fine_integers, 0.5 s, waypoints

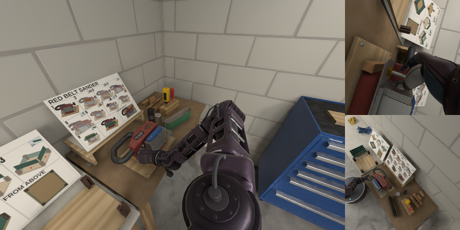R 430 -347 113, 65 -55 -53, 66 75 3, 19, tips 13 17 105, 13 61 106, 5 37 61, -8 35 54, -18 34 48. Base. Head -58 37. Camera 97 -77 659, 43 -68 -60, -85 -53 0
43019,-34718,11256,7742,20118,-3950,1887,1254,1749,10468,1261,6121,10582,539,3672,6139,-810,3469,5441,-1815,3392,4818,0,0,0,-10114,6404

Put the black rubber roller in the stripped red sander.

43138,-34882,18728,9850,21523,-3792,1868,1186,1780,10472,1253,6080,10581,538,3677,6253,-810,3369,5541,-1821,3292,4965,3,-20,0,-10109,6406
